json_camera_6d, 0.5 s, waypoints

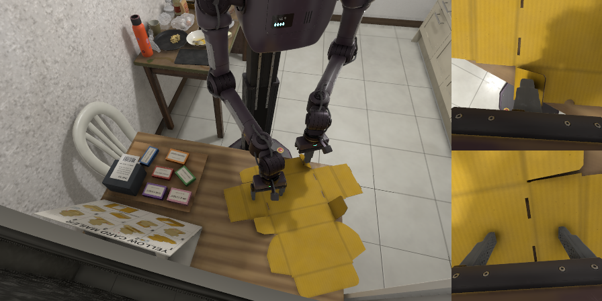R 162 173 945, 6 63 78, -99 14 -4, 99. L 333 37 983, 8 68 73, -98 20 -7, 0. Base. Camera 906, -5 -55 -83
{"right": {"position": [0.162, 0.173, 0.945], "rotation": [0.137, 0.765, -0.629, -0.989, 0.144, -0.040], "gripper": 0.099}, "left": {"position": [0.333, 0.037, 0.983], "rotation": [0.193, 0.703, -0.684, -0.978, 0.198, -0.073], "gripper": 0.000}, "base": [0.000, 0.000, 0.000]}

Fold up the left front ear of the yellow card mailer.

{"right": {"position": [0.161, 0.178, 0.955], "rotation": [0.133, 0.766, -0.629, -0.989, 0.139, -0.039], "gripper": 0.100}, "left": {"position": [0.321, 0.057, 1.007], "rotation": [0.195, 0.770, -0.607, -0.979, 0.192, -0.070], "gripper": 0.000}, "base": [0.000, 0.000, -0.001]}
